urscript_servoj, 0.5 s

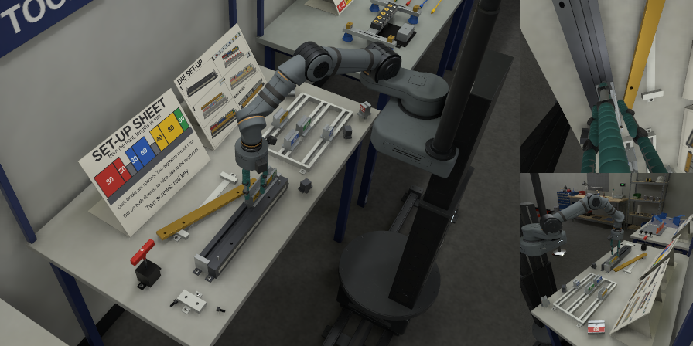R joints -5 -59 61 69 -15 58 -72, 420 437 950, -1 0 -100, 86 50 -1, 47. Torso joints 886. Base. Camera -219 1428 2295, 36 -58 -73, -85 -53 0
servoj([-0.0917, -1.0228, 1.0720, 1.2035, -0.2572, 1.0144, -1.2621])
rq_move(161)
set_torso([0.886])
set_base([0.000, 0.000, 0.0000])

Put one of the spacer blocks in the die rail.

servoj([0.0795, -1.2448, 0.8875, 1.4779, -0.2240, 0.9028, -1.5494])
rq_move(150)
